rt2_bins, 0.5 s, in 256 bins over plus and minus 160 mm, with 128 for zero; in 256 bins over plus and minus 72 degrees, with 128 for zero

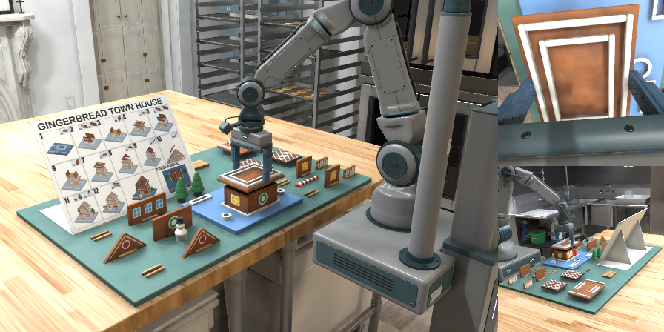R 401 199 1027, 0 0 -100, 100 1 0, 103. Base. Camera -483 1089 1547, 66 -66 -37, -71 -71 0

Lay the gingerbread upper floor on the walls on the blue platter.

0 128 128 123 128 128 128 21 128 128 128
